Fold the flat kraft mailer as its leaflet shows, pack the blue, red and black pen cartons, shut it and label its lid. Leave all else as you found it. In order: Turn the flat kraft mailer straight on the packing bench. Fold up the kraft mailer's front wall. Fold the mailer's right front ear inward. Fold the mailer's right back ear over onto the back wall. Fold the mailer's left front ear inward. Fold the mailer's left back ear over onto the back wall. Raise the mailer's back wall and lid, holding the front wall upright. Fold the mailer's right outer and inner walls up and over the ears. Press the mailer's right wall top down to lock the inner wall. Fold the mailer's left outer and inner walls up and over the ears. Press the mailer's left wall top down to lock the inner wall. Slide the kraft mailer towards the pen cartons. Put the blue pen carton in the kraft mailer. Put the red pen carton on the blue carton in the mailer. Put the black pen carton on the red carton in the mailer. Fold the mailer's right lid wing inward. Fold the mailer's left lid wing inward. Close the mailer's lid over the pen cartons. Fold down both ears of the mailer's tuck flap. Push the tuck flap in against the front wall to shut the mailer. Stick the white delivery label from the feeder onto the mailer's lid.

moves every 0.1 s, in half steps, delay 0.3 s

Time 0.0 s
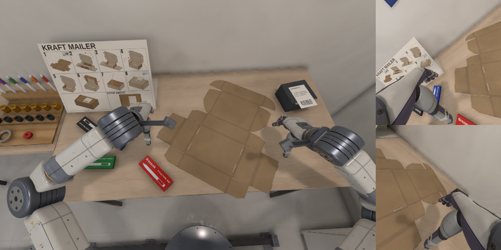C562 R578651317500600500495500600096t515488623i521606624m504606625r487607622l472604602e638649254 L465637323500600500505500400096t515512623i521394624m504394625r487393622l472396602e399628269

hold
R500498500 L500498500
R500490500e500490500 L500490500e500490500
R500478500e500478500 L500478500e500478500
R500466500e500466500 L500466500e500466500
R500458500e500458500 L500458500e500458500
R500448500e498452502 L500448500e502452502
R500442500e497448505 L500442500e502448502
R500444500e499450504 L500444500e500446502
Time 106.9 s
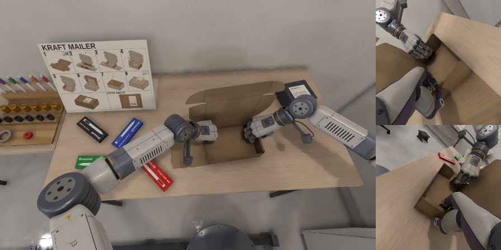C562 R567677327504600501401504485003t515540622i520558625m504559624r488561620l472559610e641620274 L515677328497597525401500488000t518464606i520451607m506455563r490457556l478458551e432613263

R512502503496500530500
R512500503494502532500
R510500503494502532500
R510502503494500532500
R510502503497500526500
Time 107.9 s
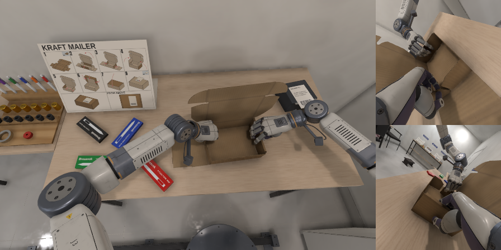C562 R568677327464593494408464485003t518539623i529556625m504557624r487560620l473561610e643629266 L515677328498597525401501488000t518464606i520451607m506455563r490457556l478458551e433613263

R494502499507500463500i490480489l501497499
R494504499505500460500
R496504502504500470500t500527487i492480490r501498500l501499500
Ri496481491l500501500
Rt504527487i498482492
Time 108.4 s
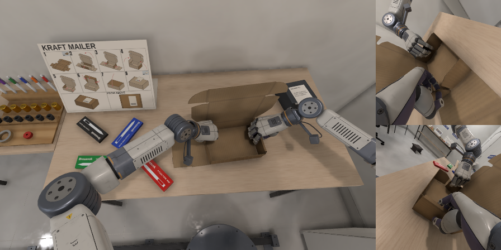C562 R568677327490600499402490485003t517539623i526556625m504557624r487558620l474558609e644623270 L515677328497597525401500488000t517464606i520451607m506455563r490457556l478458551e433613263

Ri501485494r500498499l498501500
hold
R500504502500500500500t501518493i497488495m500494498l499500500
R499500510t500504499i501497499m500499500r500499500l501500500
R498498514t500498500i501501500m500501500r500502500l502501500
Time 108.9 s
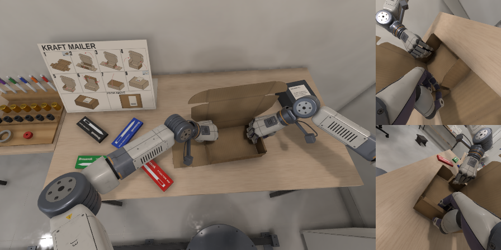C562 R568677327500600500401500485003t516539623i522556625m504557623r488557621l474559609e642621272 L515677328498597525401500488000t517464606i520451607m506455563r490457556l478458551e433613263

R499498512t500497500i500504500m500504500r500504500l501504500
R499498506t500495500i500506500m500506500r500505500l500506500
R500498504t500494500i500507500m500507500r500505501l499506500
Rt499494501i499506500m500505501r500504501
Ri499502500l499503500
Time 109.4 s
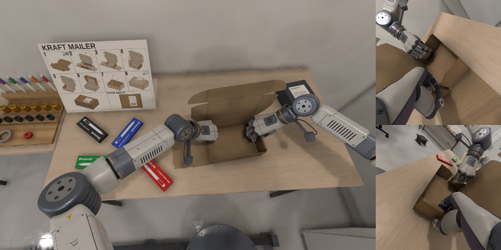C562 R568677329500600500401500485009t516535623i521559625m504560624r488560621l474561609e642621273 L515677328498597525401500488000t517464606i520451607m506455563r490457556l478458551e432613263

hold
hold
R498504496t500503500m500499500r500498500l499499501
R497508490t500506500i500497500m500496500r500495500l499496501
R499508490
R504504497t500505500i500497500m500496500r499500500l500494500
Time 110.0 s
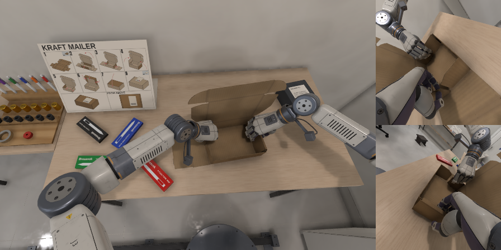C562 R568677329500600500401500485022t515528624i521565625m504566625r488565622l473567609e641620273 L515677328497597525401500488000t517464606i520451607m506455563r490457556l478458551e432613263

R506502501t500504500i500496500m500496500r500502500l500493500
R508502503t500504500m500498500
R508502503t500504500i500496500m500501500l500494500
R508500503t500505500i500496500l501499499
Ri500501500
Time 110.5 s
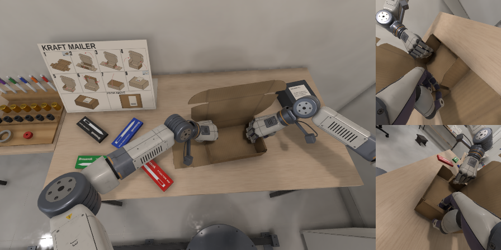C562 R568677327500600500401500485012t515535624i521562625m504562625r487563622l472561610e643621272 L515677328497597525401501488000t517464606i520451607m506455563r490457556l478458551e432613263

Rt501502499i500499499m500499500r500499500l501498499
Rt501506497i500495498m500497499r500498499
Rt501510496i500491498m500496499l500497499
Rt501512495i500490497r500498499l501496499
Rt501511496m500497499 L500502502500500500500
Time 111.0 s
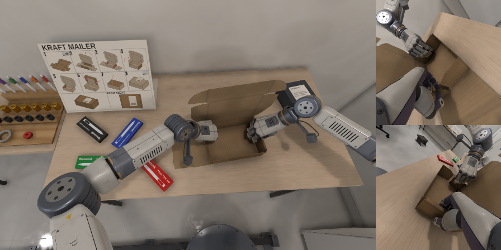C562 R569677327500600500401500484007t515539625i521561626m504562625r488564622l472560610e643621272 L515677328498597525401501488000t517464606i520451607m506455563r490457556l478458551e432613263

hold
Ri499492497 L500502502
Rl500497499
hold
L500500500500500500500
hold
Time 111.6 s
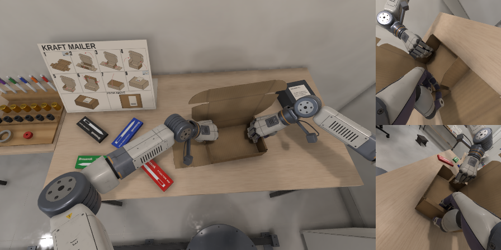C562 R569677328500600500401500484004t515540624i521559625m504560625r488561621l472559610e643621272 L515677328498597525401501488000t517463606i520451607m506455563r490457556l478458551e432613263

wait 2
Lt502484490i503515489
Lt501493496i501506496
Lt500501500i500499500
Lt500503500i500497501
Lt500505500i499495501
Lt499516500i498481500m500501505r500501502l500501501
Lt498517501i496476499m500502507r500502506l501502505
Lt499510500m500501508r500502504l500502504
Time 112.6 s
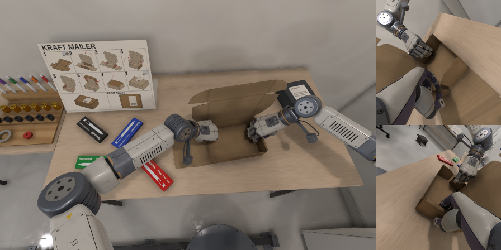C562 R569677328500600500401500484004t515540624i521559625m504560625r488561621l472559609e643621272 L515677328498597525401501489000t517465606i520450608m506455563r490457556l478458551e432613263

Lt500504500i498491500m500500506r500502507l501502504
Lm500500505l500501504
Lr500501505l501500504
Lr500500502
L500498500r500500501
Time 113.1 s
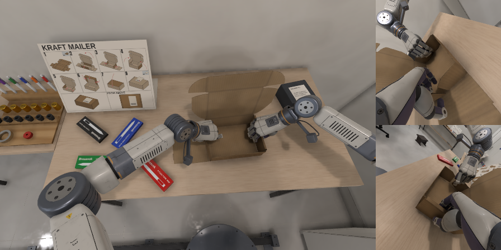C562 R569677328500600500401500485004t515540624i521559625m504560625r488561621l472558609e643621272 L515677328498597525401501488025t516481606i516425607m506457571r490459561l478461555e432613263

L498474500498498502500l500500501
L496446498
Rl500500501 L498414498
L502402496500496500500
L511412495503486494500
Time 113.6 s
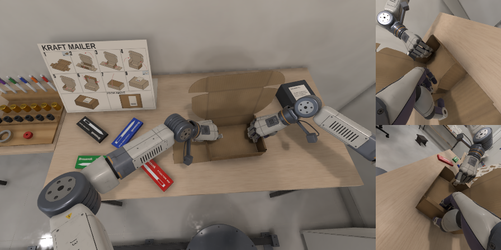C562 R569677328500600500401500485004t515540624i521559625m504560625r488561621l472557609e643621272 L515676328498597525401501488026t517482606i516425608m506457574r490460566l479461559e432612263

L519438490505474491500
L526466485508466487500
L530480485508464487500
L528492485508464487500e499520490
L528496485508464487500
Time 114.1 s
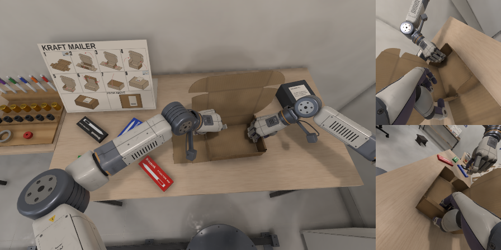C562 R569677328500600500401500485004t515540624i521559625m504560625r488561621l472558610e643621272 L516656327498597526402503479026t517482606i516425608m506457574r490460566l479461560e428605263

L528498485508464485500
L530498485508464485500
L530498485508464485500
L530498485508464487500
L528498485508462487500
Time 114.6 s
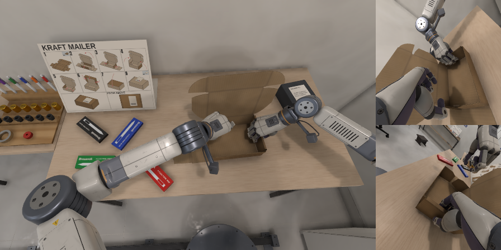C562 R569677328500600500401500485004t515540624i521559625m504560625r488561621l472558610e643621272 L523653324499595531412514454026t517482606i516425608m506457574r490460566l479461560e429611260

L530498485508462487500
L530498485508464487500
L530498485508464487500e551550498
L528498487508464487500
Rt500511496i500491497l500499499 L530498485508464487500
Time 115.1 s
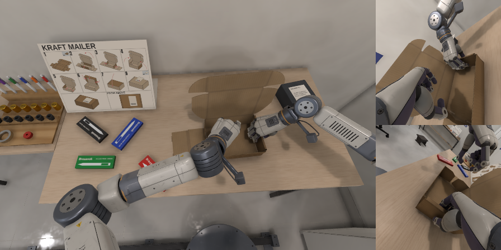C562 R569677328500600500401500485004t515540624i521559625m504560625r488561621l472558610e643621272 L530652320501593537433528431026t517482606i516425608m506457574r490460566l479461560e436625258

L530498485508464487500
L530498485508464487500
L530498485507464489500
L530498485507464489500
L530500485508464487500e573532495
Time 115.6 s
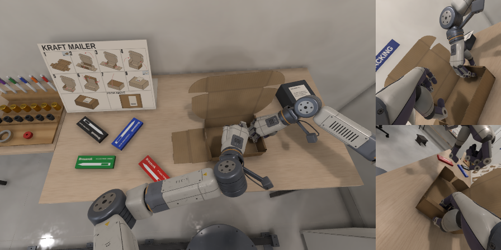C562 R569677328500600500401500485004t515540624i521559625m504560625r488561621l472558609e643621272 L537652317499590543464540416026t517482606i516425608m506457574r490460566l479461560e450638256

L530500485508464487500
L530498485508464487500
L528498487507466489500
L519498490505476493500
hold
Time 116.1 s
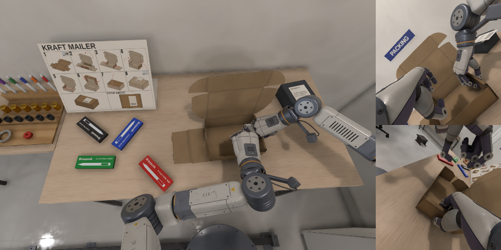C562 R569677328500600500401500485004t515540624i521559625m504560625r488561621l472558609e643621272 L545651314495588548496547412026t517482606i516425608m506457574r490460566l479461560e467647255

hold
L500502500500500500500
hold
hold
hold
